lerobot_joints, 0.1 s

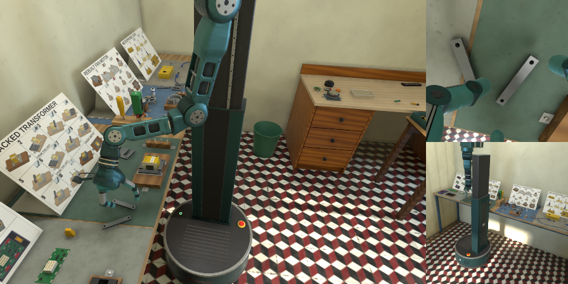R joints 55 7 83 32 -64 125, 346 -285 869, 1 -1 -100, -99 12 -1, 86, tips 0 -16 153, 59 34 153, -60 35 152. Torso joints 835. Base. Camera 843 117 1573, -78 -11 -61, -17 98 4
{"j1.pos": 54.7, "j2.pos": 6.8, "j3.pos": 83.2, "j4.pos": 32.1, "j5.pos": -63.9, "j6.pos": 124.6, "grip.pos": 58, "thumb_x.pos": 0.0, "thumb_y.pos": -16.3, "thumb_z.pos": 152.8, "index_x.pos": 59.5, "index_y.pos": 34.3, "index_z.pos": 153.0, "middle_x.pos": -60.1, "middle_y.pos": 34.7, "middle_z.pos": 152.4, "t1.pos": 834.8, "forward.pos": 0.0, "left.pos": 0.0, "turn_left.pos": 0.0}

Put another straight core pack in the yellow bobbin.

{"j1.pos": 54.6, "j2.pos": 7.2, "j3.pos": 78.9, "j4.pos": 32.8, "j5.pos": -60.1, "j6.pos": 123.3, "grip.pos": 59, "thumb_x.pos": 0.0, "thumb_y.pos": -16.0, "thumb_z.pos": 152.7, "index_x.pos": 59.7, "index_y.pos": 34.7, "index_z.pos": 152.9, "middle_x.pos": -59.7, "middle_y.pos": 34.7, "middle_z.pos": 153.2, "t1.pos": 834.8, "forward.pos": 0.0, "left.pos": 0.0, "turn_left.pos": 0.0}
